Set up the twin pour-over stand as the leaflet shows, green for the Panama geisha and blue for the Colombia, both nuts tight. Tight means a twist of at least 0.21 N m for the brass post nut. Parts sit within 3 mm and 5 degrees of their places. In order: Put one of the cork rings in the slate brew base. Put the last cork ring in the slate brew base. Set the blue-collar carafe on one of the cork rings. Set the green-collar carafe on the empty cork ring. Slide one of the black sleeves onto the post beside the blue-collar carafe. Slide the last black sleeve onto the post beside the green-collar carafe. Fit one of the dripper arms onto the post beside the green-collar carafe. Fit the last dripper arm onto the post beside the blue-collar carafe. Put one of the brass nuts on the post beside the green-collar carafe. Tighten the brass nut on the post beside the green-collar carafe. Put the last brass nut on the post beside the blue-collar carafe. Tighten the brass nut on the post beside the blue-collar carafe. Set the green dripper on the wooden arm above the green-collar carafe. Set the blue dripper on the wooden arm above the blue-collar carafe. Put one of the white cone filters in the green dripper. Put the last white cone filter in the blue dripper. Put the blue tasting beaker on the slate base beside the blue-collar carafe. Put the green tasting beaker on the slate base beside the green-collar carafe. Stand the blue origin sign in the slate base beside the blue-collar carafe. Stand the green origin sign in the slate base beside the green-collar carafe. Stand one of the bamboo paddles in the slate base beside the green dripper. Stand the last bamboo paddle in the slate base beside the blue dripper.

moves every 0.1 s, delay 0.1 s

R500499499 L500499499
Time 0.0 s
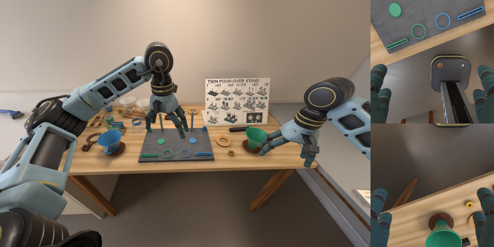C539 R582587319500600500406500534112t519434631i519566631m481566631r481434631e610563255 L483572335500600500594500466112t519566631i519434631m481434631r481566631e417550314 E520539

R500497499 L500497499
R500490499e499491501 L500490499e501491500
R500484499e499484501 L500483499e501484500
R499480499e500480500 L500480498e500480500
R499484498e500484500 L499484498e500484500
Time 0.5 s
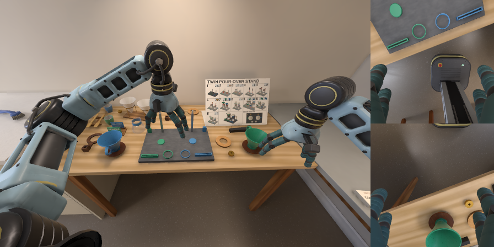C539 R582587319500600500406500534112t519434631i519566631m481566631r481434631e610563255 L483572335500600500594500466112t519566631i519434631m481434631r481566631e417550314 E520539

hold
R500496499
hold
hold
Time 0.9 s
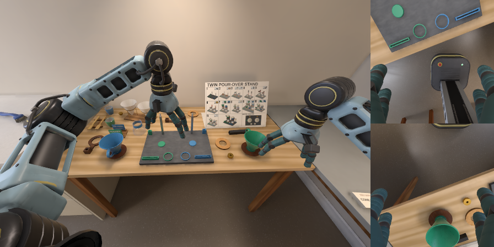C539 R582587319500600500406500534112t519434631i519566631m481566631r481434631e610563255 L483572335500600500594500466112t519566631i519434631m481434631r481566631e417550314 E520539

hold
hold
B502501499
B508505496
L500500500 B517509493
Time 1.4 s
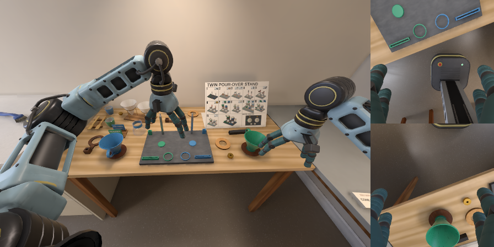C539 R582587319500600500406500534112t519434631i519566631m481566631r481434631e610563255 L483572335500600500594500466112t519566631i519434631m481434631r481566631e417550315 E520539

B527514489
B535518486
B542522482
B547524480
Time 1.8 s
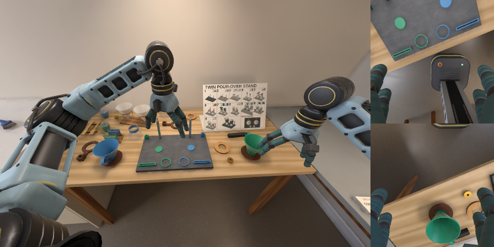C539 R582587320500600500406500534112t519434631i519566631m481566631r481434631e610563256 L483572336500600500594500466112t519566631i519434631m481434631r481566631e417550315 E520539

B552527477
B555528476
B557529475
B558529476
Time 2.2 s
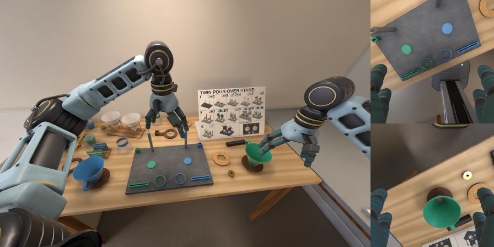C539 R582587319500600500406500534112t519434631i519566631m481566631r481434631e610563255 L483572336500600500594500466112t519566631i519434631m481434631r481566631e417550315 E520539

B557529476
B554528477
B550526479
B545523481
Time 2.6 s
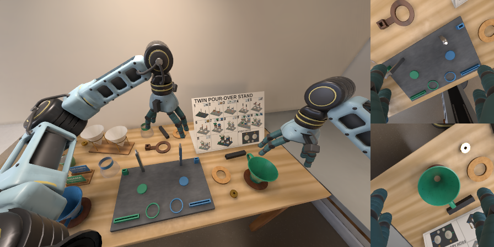C539 R582587319500600500406500534112t519434631i519566631m481566631r481434631e610563256 L483572335500600500594500466112t519566631i519434631m481434631r481566631e418550317 E520539

B538520484
B531516487
B523512490
B514507494
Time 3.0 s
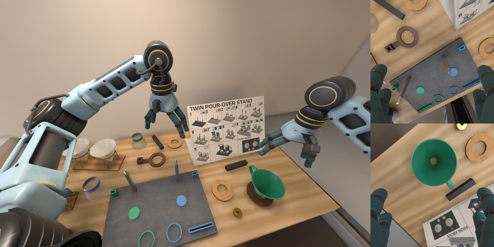C539 R582587319500600500406500534112t519434631i519566631m481566631r481434631e610563254 L483572335500600500594500466112t519566631i519434631m481434631r481566631e417550313 E520539

hold
hold
hold
hold
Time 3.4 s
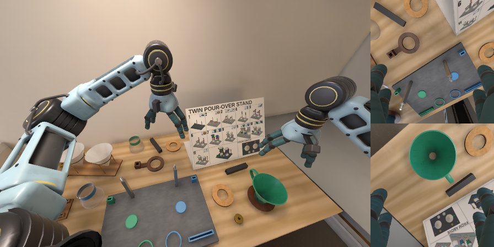C539 R582587319500600500406500534112t519434631i519566631m481566631r481434631e610563254 L483572335500600500594500466112t519566631i519434631m481434631r481566631e417550314 E520539

hold
hold
hold
hold
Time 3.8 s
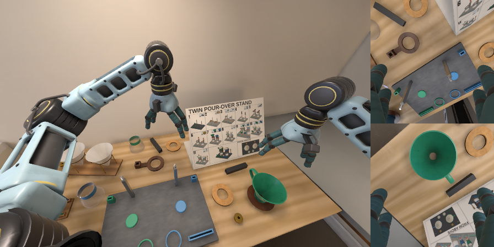C539 R582587319500600500406500534112t519434631i519566631m481566631r481434631e610563255 L483572336500600500594500466112t519566631i519434631m481434631r481566631e417550314 E520539

hold
hold
hold
E498504
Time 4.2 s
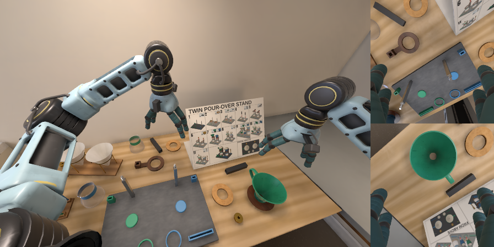C539 R582587319500600500406500534112t519434631i519566631m481566631r481434631e610563255 L483572336500600500594500466112t519566631i519434631m481434631r481566631e417550314 E520539

E490522
E477548
E468569
E467571
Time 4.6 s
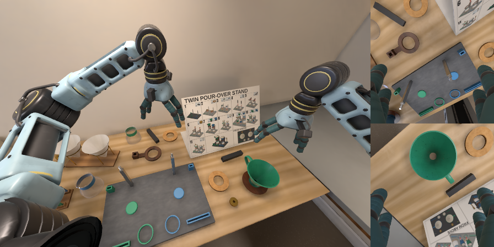C545 R577585324500600500404500529112t519434631i519566631m481566631r481434631e609560262 L478569336500600500596500471112t519566631i519434631m481434631r481566631e413547311 E517545

E477551
hold
hold
hold
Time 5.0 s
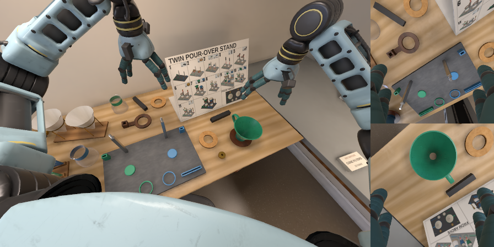C557 R568581334500600500402500520112t519434631i519566631m481566631r481434631e605556275 L468565336500600500598500480112t519566631i519434631m481434631r481566631e406543306 E512557

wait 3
R503499496 L503502498t500495500i500505500m500505500r500495500
R506499492e508496493 L508507496500501500500e503498502
R514498483e517490484 L519516493500502500500t500495500i500505500m500505500r500495500e506494503
R522498475e526484473 L530525489500503500500t500495500i500505500m500505500r500495500e510491505
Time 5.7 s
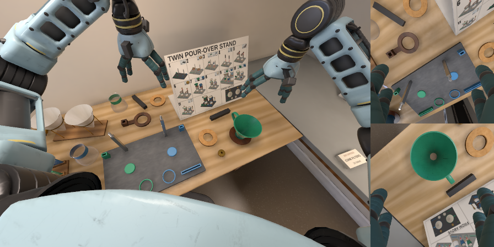C558 R568580334500600500402500519112t519434631i519566631m481566631r481434631e606556275 L468566336500600500598500480109t519562631i519437631m481437631r481563631e406543306 E512557

R532497464e534479461 L541535486500503500500t500495500i500505500m500505500r500495500e515490508
R539496457e536477451 L549542483500504500500t500499500i500501500m500501500r500499500e525496513
R543496451e535482444 L555547482501504499500t500496501i500507502m500507502r500493502e531504516
R545496448 L558550481501505499500t500500499i500500499m500500499r500500499e538510518
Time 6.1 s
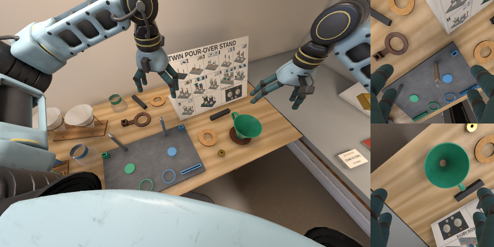C558 R576580325501600501402500519112t519434631i519566631m481566631r481434631e615551264 L479576333499600499597501477099t519557631i519442631m481442631r481558631e410541308 E512557

R546496447 L559551480500505499500t500495501i500507501m500507501r500493501e543515518
R546495447 L559552480500505499500t500492501i500512501m500512501r500488501
R546495447 L559552480500505499500t500501500i500499500m500499500r500501500
R544496449 L559552480501505499500t500503499i500496499m500496499r500504499
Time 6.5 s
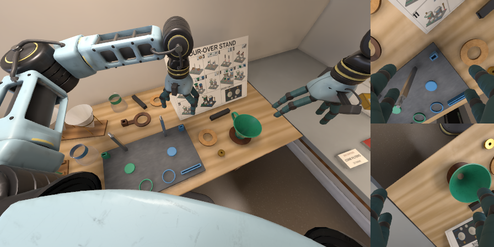C558 R590579310500600501402500520112t519434631i519566631m481566631r481434631e624548245 L497591328499600499596501472089t519553632i519448632m481448632r481552632e422544314 E512557

R539496454 L558551480501505498500
R533496461 L556550480501505498500
R524497471 L548546483501504498500
R515497481 L539540486501504498500
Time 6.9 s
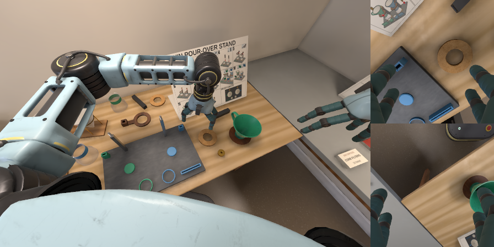C558 R603578296500600501402500519112t519434631i519566631m481566631r481434631e627546227 L515607322499600499595501467095t519556631i519445631m481445631r481555631e439551317 E512557

R508498489 L526531491
L515522494
L507512497
L502506498
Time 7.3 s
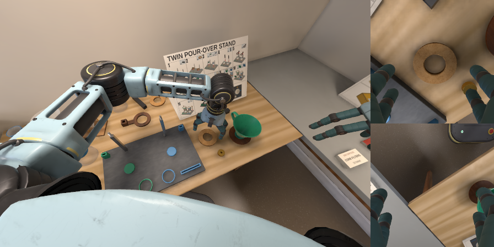C558 R607577291500600500402500519112t519434631i519566631m481566631r481434631e627546221 L525618319499600500593500464096t519556631i519444631m481444631r481556631e449556317 E512557

hold
L499500499500500500500
hold
hold
hold
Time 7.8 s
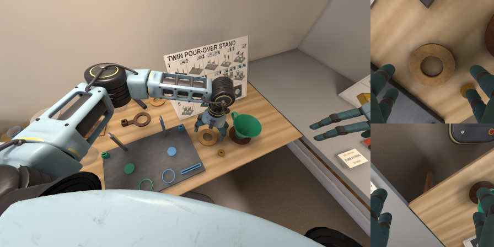C558 R608577291500600500402500519112t519434631i519566631m481566631r481434631e627546221 L526620319500600500593500464096t519556631i519444631m481444631r481556631e449557316 E512557

hold
R498499499
R497499499 L498499499
hold
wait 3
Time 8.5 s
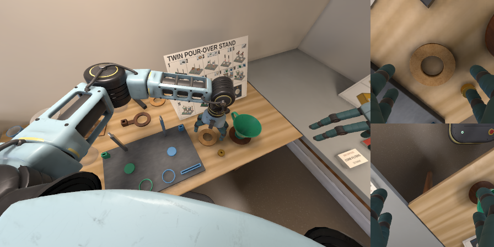C558 R607577291500600500402500519112t519434631i519566631m481566631r481434631e627546221 L525619319500600500593500464096t519556631i519444631m481444631r481556631e449557316 E512557

R499499499 L499505499
L499512499
L499522499
L499529500
L499530500
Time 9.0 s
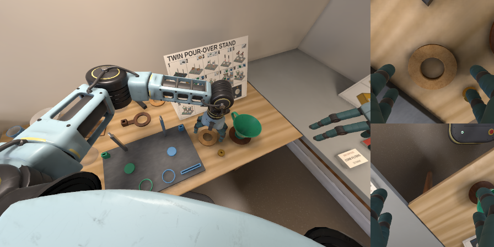C558 R607577291500600500402500519112t519434631i519566631m481566631r481434631e627546221 L525624319500600500593500464096t519556631i519444631m481444631r481556631e449558316 E512557

L499527499
L499520500
L499514499
hold
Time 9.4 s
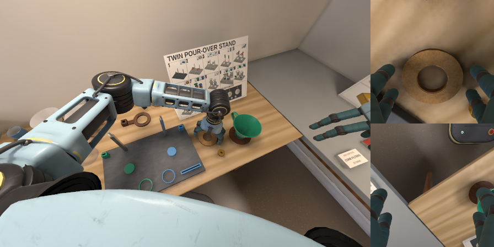C558 R607577291500600500402500519112t519434631i519566631m481566631r481434631e627546221 L526632319500600500593500464096t519556631i519444631m481444631r481556631e450562315 E512557

hold
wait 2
Lt500494500i500506500m500506500r500494500
Lt500488500i500512500m500512500r500488500
Lt500488500
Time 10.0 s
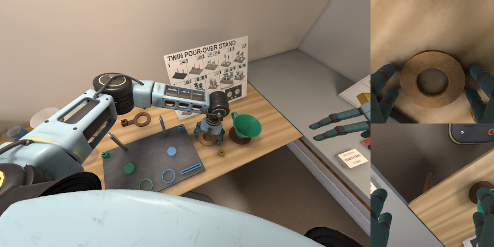C558 R607577291500600500402500519112t519434631i519566631m481566631r481434631e627546221 L526633319500600500593500464094t519555631i519445631m481445631r481555631e450563315 E512557

Lt500488500i500511500m500511500r500489500
Lt500499500i500501500m500502500r500499500
Lt500495500i500508500m500509500r500493500
Lt500491500i500515500m500516500r500486500
Lt500488500i500518500m500519500r500483500
hold
Lm500517500
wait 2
L498495499
L498489499
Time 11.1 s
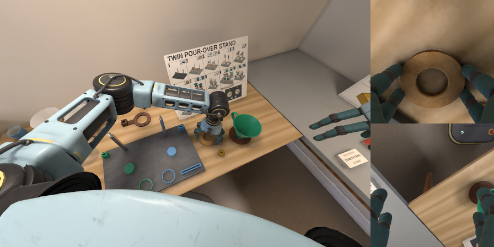C558 R607577291500600500402500519112t519434631i519566631m481566631r481434631e627546221 L526633319500600500593500464075t519545631i519454631m481454631r481546631e450563315 E512557

L494477497
L488466494
L475458489500501500500
L463455483
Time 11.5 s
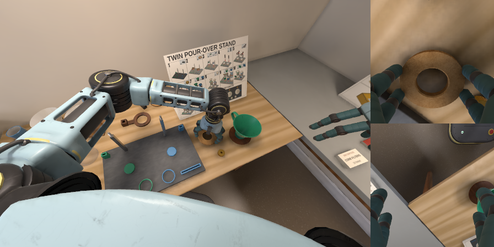C558 R607577291500600500402500519112t519434631i519566631m481566631r481434631e627546221 L524628318500600500593500464075t519545631i519454631m481454631r481546631e448561316 E512557

L449461478
L440471473
L433486470
L432499469
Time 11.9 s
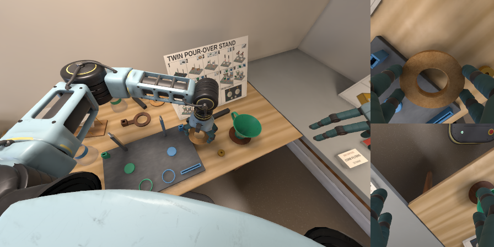C558 R607577291500600500402500519112t519434631i519566631m481566631r481434631e627546221 L512616312501600501593499463075t519545631i519454631m481454631r481546631e435555317 E512557

L435512470499501501500
L443521473
L456526479
L470526485
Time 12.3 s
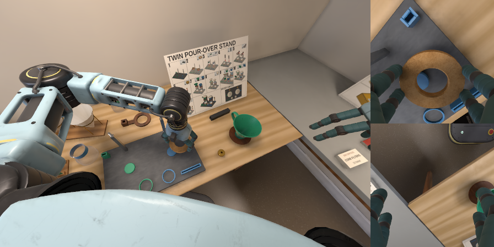C558 R607577291500600500402500519112t519434631i519566631m481566631r481434631e627546221 L492617304501600501593499463075t519545631i519454631m481454631r481546631e416555312 E512557

L483522491
L492516495
hold
L498504499
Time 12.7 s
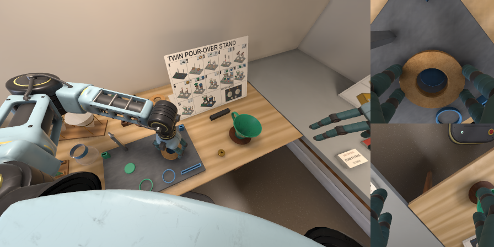C558 R608577291500600500402500519112t519434631i519566631m481566631r481434631e627546221 L485624300501600500593499463075t519545631i519454631m481454631r481546631e409558308 E512557

hold
hold
hold
L500500499
L501500498500500501500
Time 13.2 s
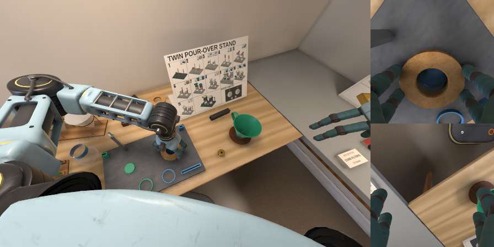C558 R607577291500600500402500519112t519434631i519566631m481566631r481434631e627546221 L485625300500600500593500463075t519545631i519454631m481454631r481546631e409559308 E512557

L501501498
L500502498
L500504499
L499505499
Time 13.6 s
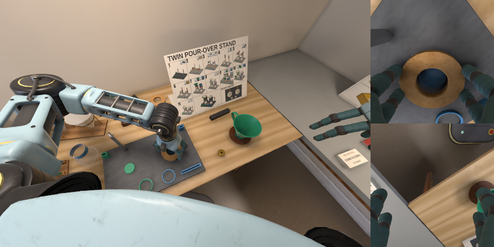C558 R607577291500600500402500519112t519434631i519566631m481566631r481434631e627546221 L485626300499600500593501463075t519545631i519454631m481454631r481546631e410559308 E512557

L499507499
L499507499
L499506499
L499505499
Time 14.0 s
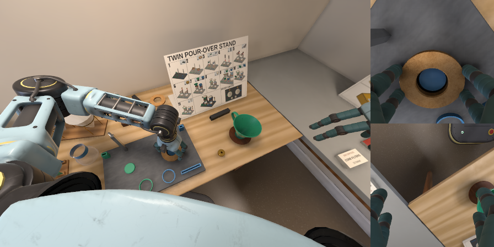C558 R607577291500600500402500519112t519434631i519566631m481566631r481434631e627546221 L485628300499600500593501463075t519545631i519454631m481454631r481546631e410560308 E512557

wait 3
Lt500492500i500512500m500513500r500488500
Lt500497500i500504500m500504500r500496500
Lt500501500i500499500m500499500r500501500
Lt500503500i500497500m500497500r500503500
Lt500505500i500495500m500495500r500505500
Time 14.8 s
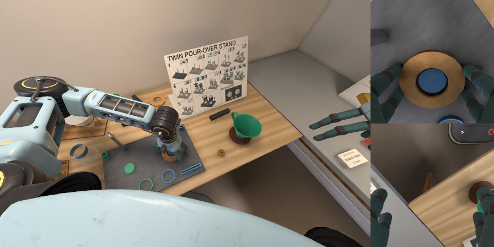C558 R607577291500600500402500519112t519434631i519566631m481566631r481434631e627546221 L485629300499600500593501463078t519547631i519453631m481452631r481548631e410560308 E512557

Lt500511500i500489500m500489500r500511500
Li500492500m500492500r500508500
Lt500505500m500495500
Lr500501500
L500499500
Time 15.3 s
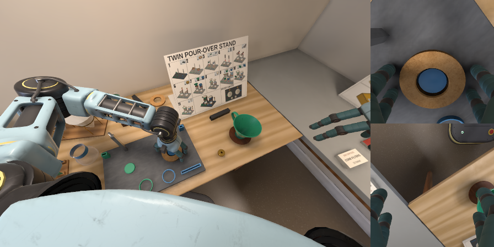C558 R607577291500600500402500519112t519434631i519566631m481566631r481434631e627546221 L485629300499600500593501463096t519556631i519444631m481444631r481556631e410560308 E512557

L500497500
L499490500
L499481499
L499475499
L499474499
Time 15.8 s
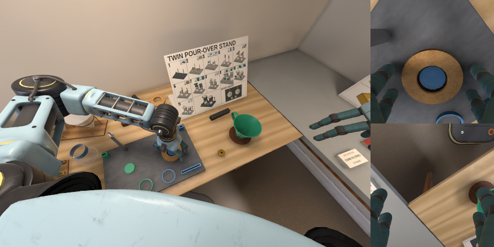C558 R607577291500600500402500519112t519434631i519566631m481566631r481434631e627546221 L485626300499600500593501463096t519556631i519444631m481444631r481556631e410560308 E512557

L499482499
hold
L499496499
hold
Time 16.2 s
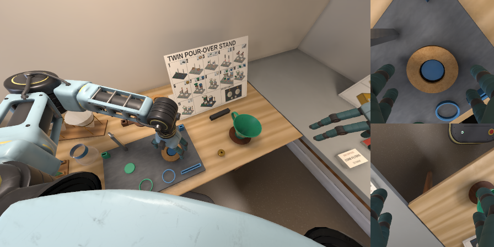C558 R607577291500600500402500519112t519434631i519566631m481566631r481434631e627546221 L485620300499600500593501463096t519556631i519444631m481444631r481556631e410557308 E512557

hold
hold
L496497501
L491493502500501500500
L481485505500502500500
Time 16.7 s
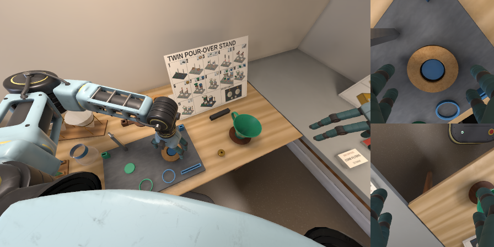C558 R607577291500600500402500519112t519434631i519566631m481566631r481434631e627546221 L484619300499600500593501462096t519556631i519444631m481444631r481556631e409556308 E512557

L470476508500503500500
L459467512500504500500e459478472
L451461515500506500500
L446458519500506500500
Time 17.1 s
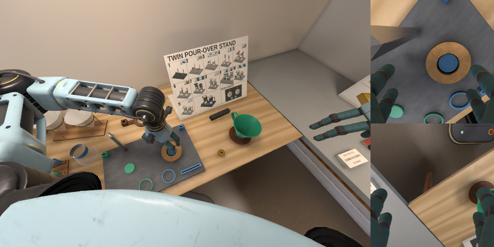C558 R607577291500600500402500519112t519434631i519566631m481566631r481434631e627546221 L476612302500600500591500459096t519556631i519444631m481444631r481556631e401553303 E512557

L444457523499507500500
L444460529499507500500
L447463537499507500500
L451470546500507501500
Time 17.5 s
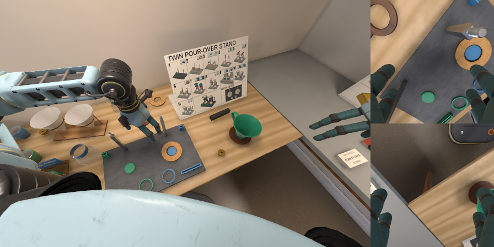C558 R608577291500600500402500519112t519434631i519566631m481566631r481434631e627546221 L459600310501600500588499453096t519556631i519444631m481444631r481556631e387547289 E512557

L457477554500507501500
L464486562500507501500
L472494567500506501500
L481503571501506501500e517497525
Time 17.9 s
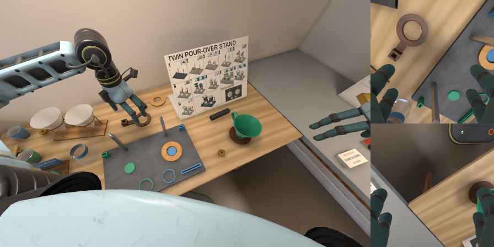C558 R608577291500600500402500519112t519434631i519566631m481566631r481434631e627546221 L446593327501600499584499446096t519556631i519444631m481444631r481556631e383546283 E512557

L490511572501506501500
L502520570502507501500
L511527567502507501500
L521533562502507500500
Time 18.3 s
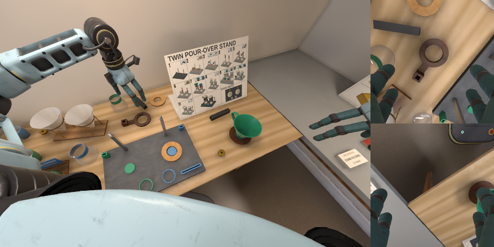C558 R608577291500600500402500519112t519434631i519566631m481566631r481434631e627546221 L443596349500600498581499441096t519556631i519444631m481444631r481556631e390546292 E512557

L528537558502507500500
L533540553502507500500
L535541549502507500500
L531539541502506500500
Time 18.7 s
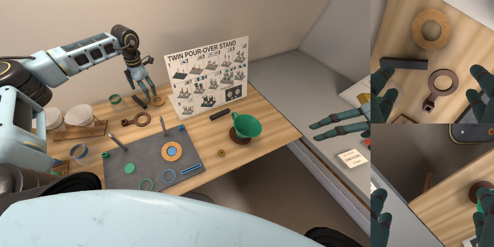C558 R607577291500600500402500519112t519434631i519566631m481566631r481434631e627546221 L451607367500600498576498435096t519556631i519444631m481444631r481556631e403549305 E512557

L526535532
L517528520502503500500
L510519511
L504512505
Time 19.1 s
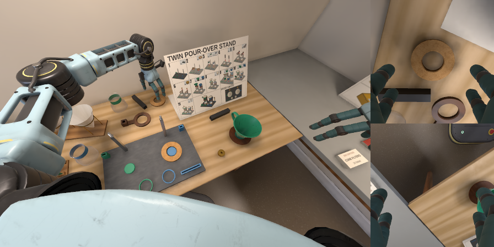C558 R607577291500600500402500519112t519434631i519566631m481566631r481434631e627546221 L459618377500600498573498432096t519556631i519444631m481444631r481556631e418553312 E512557

hold
L500502500
hold
hold
L500505498501500500500
